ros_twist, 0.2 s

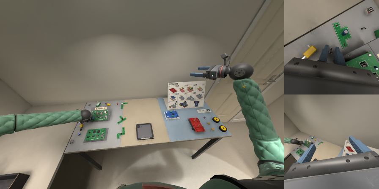R 675 -433 532, 74 58 -34, 61 -79 -1, 110. L 731 478 26, 38 37 -85, 69 -72 0, 22. Base. Camera 146 -9 841, 74 -8 -67, -11 -99 0

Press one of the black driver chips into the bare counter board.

right_twist: {linear: {x: -0.002, y: 0.000, z: 0.001}, angular: {x: 0.00, y: 0.00, z: 0.00}}
right_gripper: {position: 0.110}
left_twist: {linear: {x: -0.002, y: -0.002, z: -0.021}, angular: {x: 0.00, y: 0.00, z: 0.00}}
left_gripper: {position: 0.022}
cmd_vel: {linear: {x: 0.000, y: 0.000}, angular: {z: 0.00}}
